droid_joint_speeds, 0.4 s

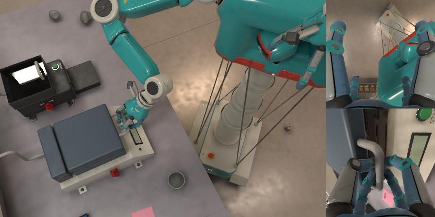R joints 33 70 -55 125 -154 92 153, 421 -420 146, 46 -45 -77, 12 89 -45, 16, tips 0 -14 123, 16 0 124, 0 15 124, -16 0 124. L joints 147 36 -92 83 -31 94 -16, 290 -3 587, 0 0 -100, 0 -100 0, 126, tips 0 73 123, 73 0 123, 0 -73 123, -73 0 123. Torso joints 637. Camera 730 -165 1109, -39 -14 -91, -34 94 0

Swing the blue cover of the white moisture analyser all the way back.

[0.00, -0.01, 0.00, -0.02, 0.00, -0.01, -0.01, 0.96, 0.000, 0.000, -0.002, -0.017, 0.000, -0.002, 0.000, -0.017, -0.002, 0.016, 0.000, -0.002, 0.00, 0.00, 0.00, 0.00, 0.00, 0.00, 0.00, 0.00, 0.000, 0.000, 0.000, 0.000, 0.000, 0.000, 0.000, 0.000, 0.000, 0.000, 0.000, 0.000, 0.000]
